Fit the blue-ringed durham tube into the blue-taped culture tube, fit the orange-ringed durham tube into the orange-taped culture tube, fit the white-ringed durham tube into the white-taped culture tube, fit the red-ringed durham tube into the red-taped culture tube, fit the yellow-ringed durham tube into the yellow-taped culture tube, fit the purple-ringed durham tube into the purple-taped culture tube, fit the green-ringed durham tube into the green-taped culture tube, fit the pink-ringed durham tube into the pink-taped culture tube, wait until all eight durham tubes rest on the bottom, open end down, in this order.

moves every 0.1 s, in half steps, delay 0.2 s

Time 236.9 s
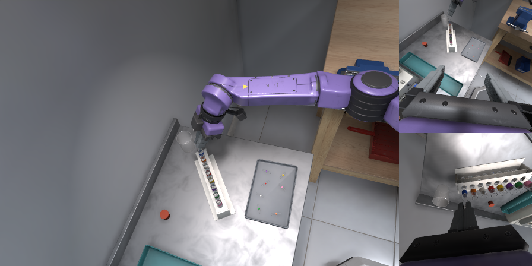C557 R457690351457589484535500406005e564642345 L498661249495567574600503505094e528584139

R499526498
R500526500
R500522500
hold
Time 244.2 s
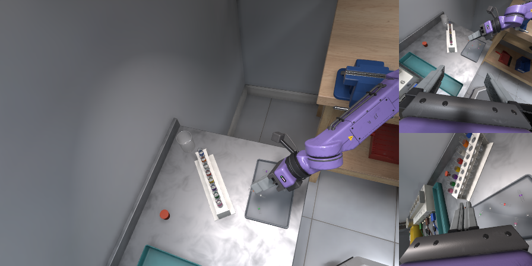C557 R495697317424564488544565562005e609643362 L498661249495567574600503505094e528584139

R437472551416556485500
R437474551417556482500
R439478550416556480500
R439480550418556479500
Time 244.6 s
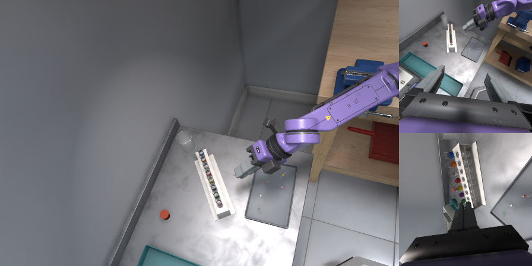C557 R484691327424562482562578507005e605645362 L498661249495567574600503505094e528584139

R440486552418556476500
R441490549418556476500
R443496548417556475500
R448502545422552474500
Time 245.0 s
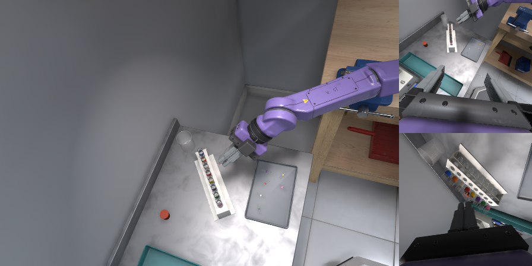C557 R473687335424561476563559449005e598647361 L498661249495567574600503505094e528584139

R454512539432546475500
R466518529448534482500
R478522518467522487500
R490518511483512494500
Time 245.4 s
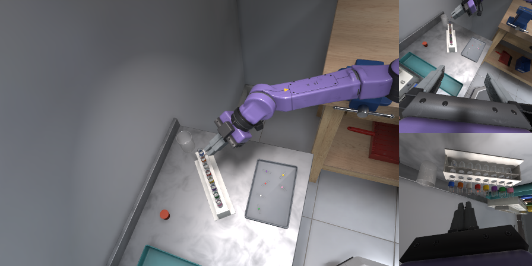C557 R464687343425560471547516413005e589650358 L498661249495567574600503505094e528584140

R496512505
hold
hold
hold
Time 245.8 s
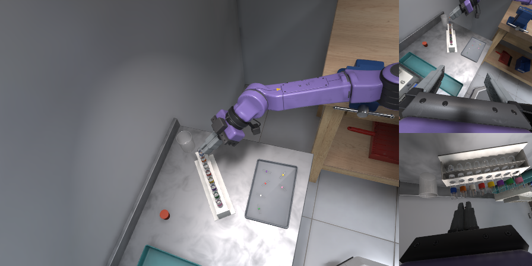C557 R461691346425559469538500408005e586652356 L498661249495567574600503505094e528584140

R500506500
R500514500
R500522500
R500526500
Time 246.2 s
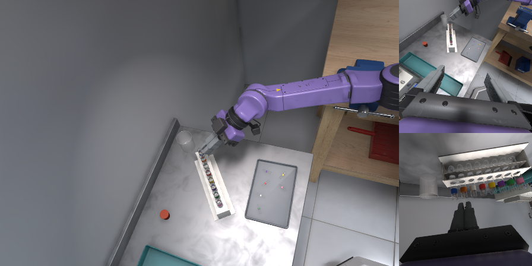C557 R461691346425559469538500408005e586652356 L498661249495567574600503505094e528584139

R500524500
R502522499
hold
R500506500
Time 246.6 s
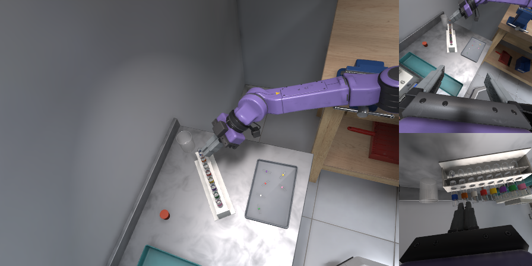C557 R461696346425559469538500408005e585653355 L498661249495567574600503505094e528584139

hold
hold
hold
R500500500500500500515
hold
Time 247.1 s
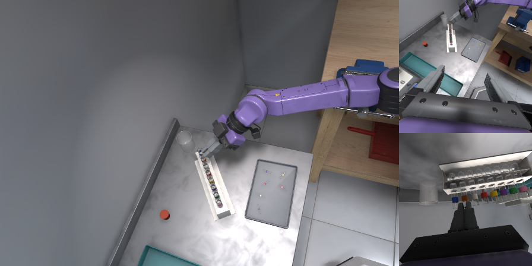C557 R461697346425559469538500408005e585654355 L498661249495567574600503505094e528584139

hold
hold
hold
hold
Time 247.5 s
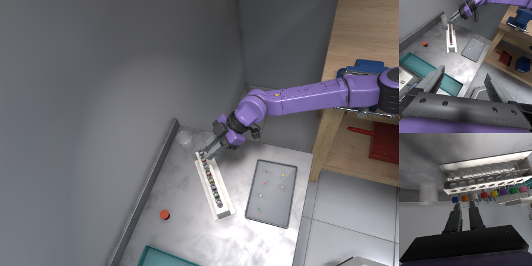C557 R461697346425559469538500408020e585654355 L498661249495567574600503505094e528584139

hold
hold
hold
R505488497505498501500e507500503
R510478494515494505500
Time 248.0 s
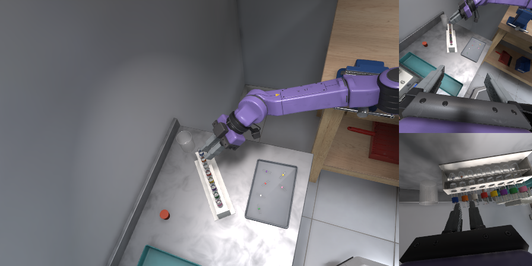C557 R461697346425559469538500408020e585654355 L498661249495567574600503505094e528584139

R524470486537486511500
R537470476558478519500
R549476469578470521500
R555484463588464522500
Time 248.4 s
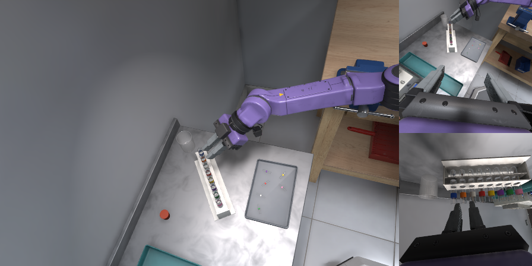C557 R463693345424560473542514410020e588653356 L498661249495567574600503504094e528584139

R556492462592462517500
R558498461593462512500
R556504462595462506500
R558508461596462501500e525492506
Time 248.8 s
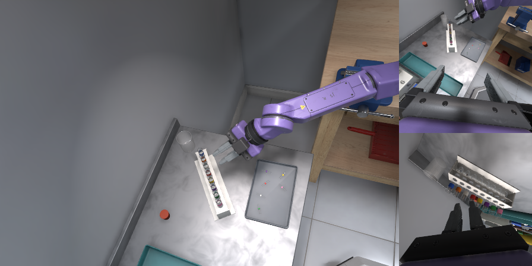C557 R473691338421561489554559440020e597647360 L498661249495567574600503504094e528584139

R556512462596460496500
R558516461595460492500
R557520463594460486500
R557524463594462481500
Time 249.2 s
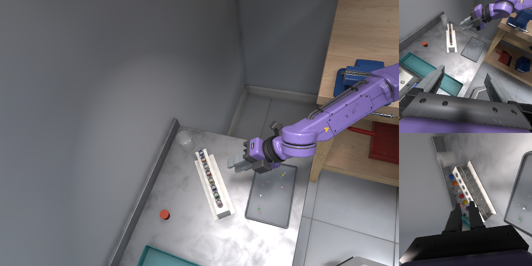C557 R483692331422562506562578495020e601645362 L498661249495567574600503504094e528584139

R559530462592460475500
R557536463592460471500
R557546463589460466500
R556554464584462461500e445510486
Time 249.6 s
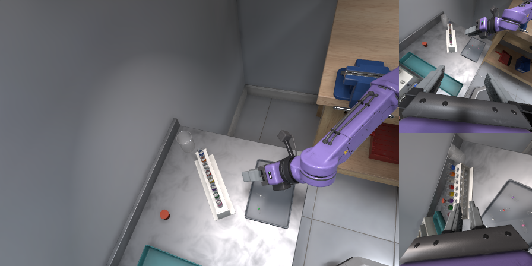C557 R493697325425563523564558550020e600644362 L498661249495567574600503505094e528584139

R547564470572466464500e443514483
R538568477558472468500
R524562486536484478500
R514548492
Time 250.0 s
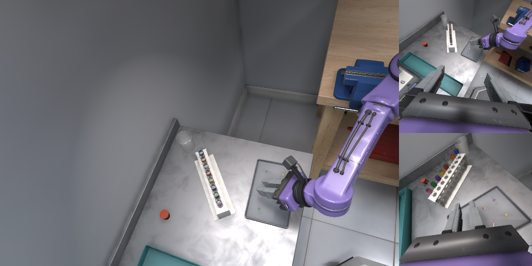C557 R502706319432563537557513581020e592645360 L498661249495567574600503505094e528584139

R507528496504498495500
hold
hold
hold
